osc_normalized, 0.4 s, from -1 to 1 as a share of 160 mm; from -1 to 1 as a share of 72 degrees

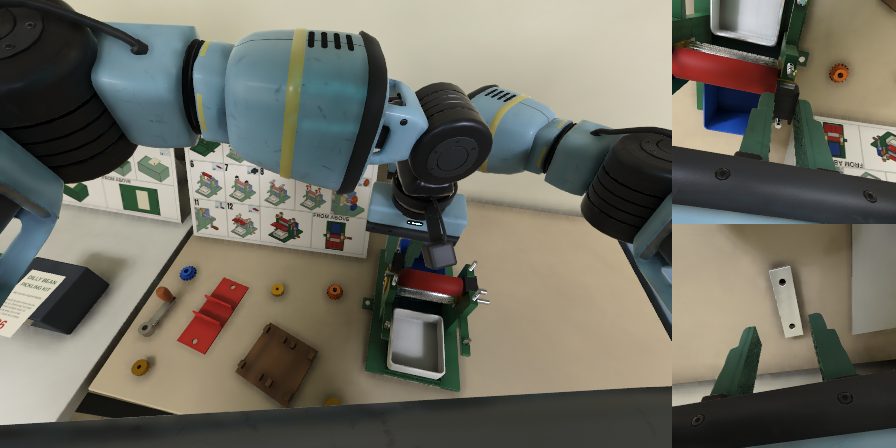R 632 -193 875, 0 0 -100, 17 99 0, 43. L 398 -112 991, 1 1 -100, 26 96 1, 18. Base. Head -3 50. Camera 172 -4 1346, 64 -3 -77, -5 -100 0

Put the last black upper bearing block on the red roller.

[0.000, 0.000, 0.000, 0.000, 0.000, 0.000, 0.22, -0.003, -0.003, -0.020, 0.000, 0.000, 0.000, 1.00, 0.000, 0.000, 0.000, 0.000, 0.000]
